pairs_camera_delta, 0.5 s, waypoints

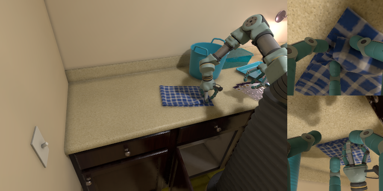R 631 -75 1000, -39 63 67, -76 19 -62, 47, tips 0 -31 147, 27 16 147, -27 16 147. L 415 17 1093, 25 77 58, -45 63 -64, 37, tips 0 32 145, 17 -10 143, -23 -14 144. Camera 674, 1 -81 -59

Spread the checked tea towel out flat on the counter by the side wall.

R: position x=+1 y=+0 z=-1 rotation rx=-0.1 ry=+0.0 rz=-0.2 grip=-1 thumb thumb_x=+0 thumb_y=+0 thumb_z=-1 index index_x=+0 index_y=+0 index_z=+0 middle middle_x=+0 middle_y=+0 middle_z=+0 | L: position x=+2 y=-18 z=-15 rotation rx=-0.1 ry=+0.1 rz=-0.1 grip=+12 thumb thumb_x=+0 thumb_y=+4 thumb_z=+2 index index_x=+15 index_y=-9 index_z=+3 middle middle_x=-8 middle_y=-5 middle_z=+3
